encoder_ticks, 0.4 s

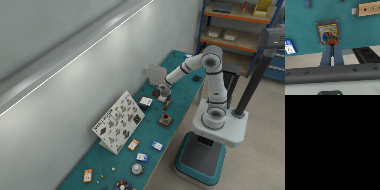R joints 84 10 132 0 38 13, 100 -362 213, 0 0 -100, -99 12 0, 7. Torso joints 545. Base. Camera 870 -9 1273, -55 -39 -74, -48 87 -11
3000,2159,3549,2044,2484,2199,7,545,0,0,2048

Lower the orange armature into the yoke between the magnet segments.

2961,2165,3566,2050,2461,2233,0,545,0,0,2048
